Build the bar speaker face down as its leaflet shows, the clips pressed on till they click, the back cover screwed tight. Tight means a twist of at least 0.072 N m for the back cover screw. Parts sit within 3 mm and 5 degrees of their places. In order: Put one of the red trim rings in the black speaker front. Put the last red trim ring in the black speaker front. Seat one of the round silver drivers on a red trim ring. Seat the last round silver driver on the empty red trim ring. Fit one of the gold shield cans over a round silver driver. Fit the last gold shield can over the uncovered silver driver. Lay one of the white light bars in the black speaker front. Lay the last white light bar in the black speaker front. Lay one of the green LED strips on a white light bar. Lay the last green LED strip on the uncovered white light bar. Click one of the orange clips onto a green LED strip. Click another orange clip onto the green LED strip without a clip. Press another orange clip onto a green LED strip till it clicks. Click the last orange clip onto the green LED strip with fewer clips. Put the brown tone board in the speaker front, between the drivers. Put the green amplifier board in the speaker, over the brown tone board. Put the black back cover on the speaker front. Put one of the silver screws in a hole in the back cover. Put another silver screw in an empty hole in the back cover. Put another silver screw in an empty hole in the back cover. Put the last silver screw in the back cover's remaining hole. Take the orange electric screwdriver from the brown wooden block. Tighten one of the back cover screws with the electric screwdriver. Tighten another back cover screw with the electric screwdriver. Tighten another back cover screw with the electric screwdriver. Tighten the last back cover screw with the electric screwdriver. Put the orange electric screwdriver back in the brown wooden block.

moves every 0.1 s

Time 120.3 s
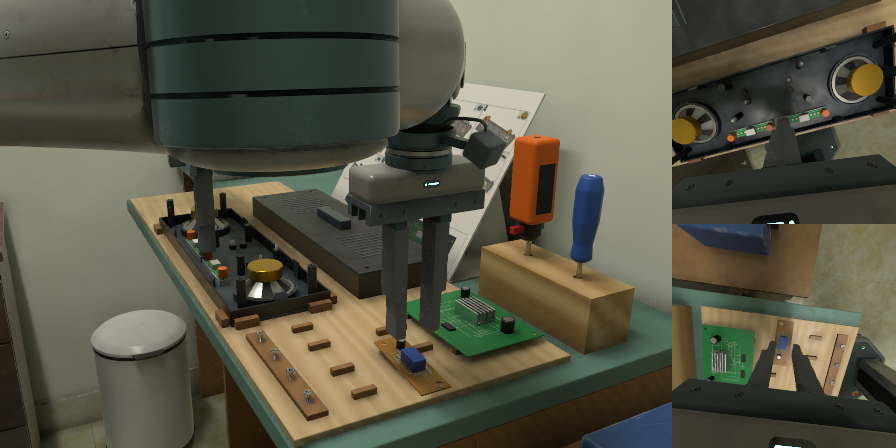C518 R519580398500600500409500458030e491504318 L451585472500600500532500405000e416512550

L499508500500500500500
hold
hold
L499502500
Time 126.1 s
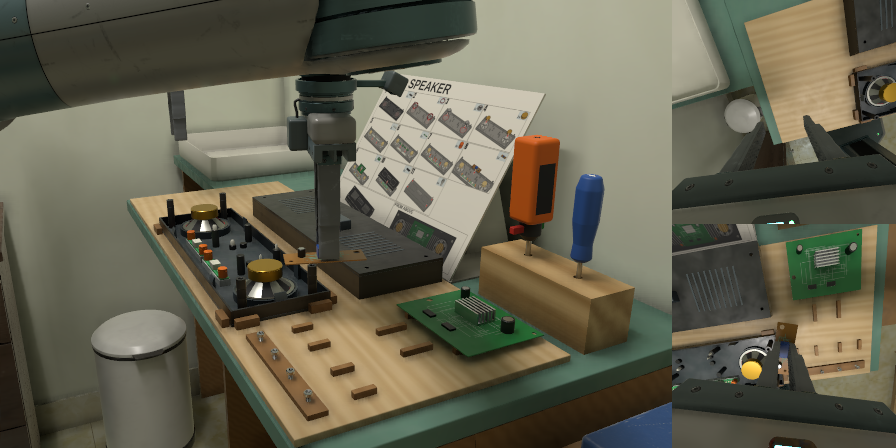C518 R496572434500600500518500402015e504497349 L418560578501600499532499405070e335505586

R483500524500474500500 L489495532
R483499524500474501500 L493497518
R483500523500474501500
R483499523501474500500 L498499502
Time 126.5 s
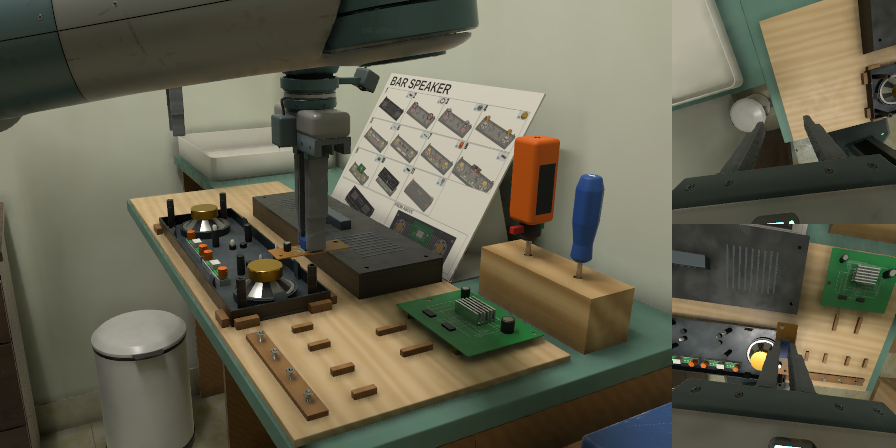C518 R491572442499600499545500411015e507496358 L416559585501600500532499405070e332505586

R483499523501474500500
R483499524501474500500
R483499524500474500500
R483499524500474500500e502497533
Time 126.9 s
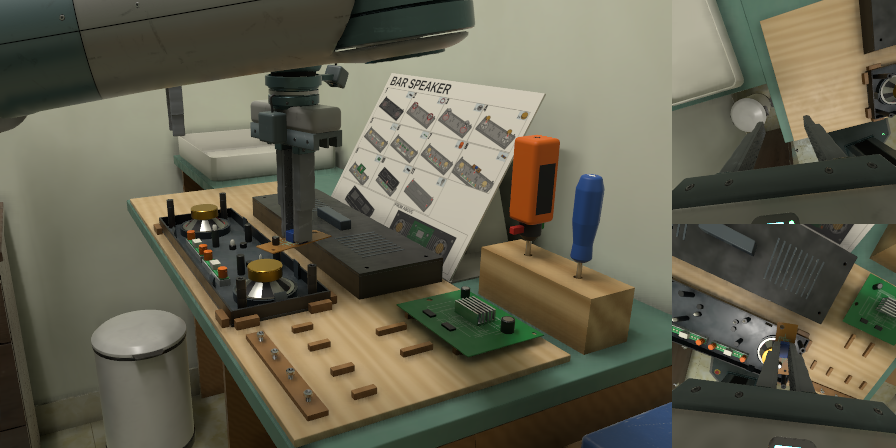C518 R486572450500600500569500427015e508496367 L416559585501600500532500405070e332505586

R483499524500474500500
R483499524500474500500
R483499524501474500500
R484499523501474500500
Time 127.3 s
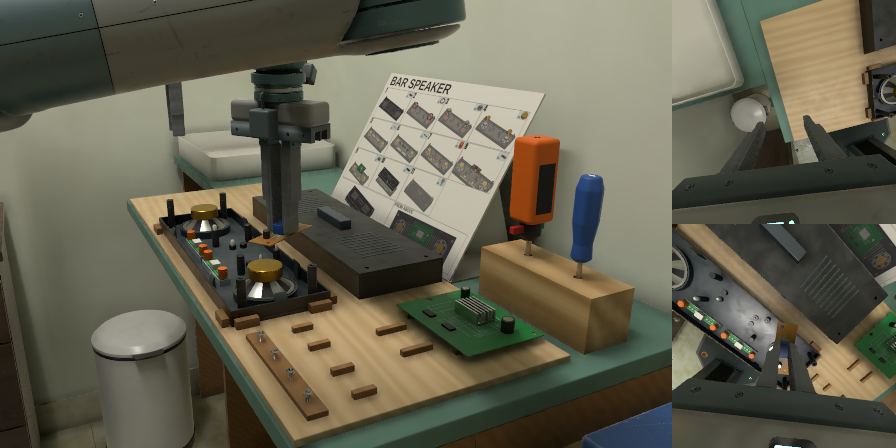C518 R480572459500600500588500453015e509495380 L416559585501600500532500405070e332505586

R484500523501473500500
R483500523500473500500
R483499524500474500500
R483499524500474500500
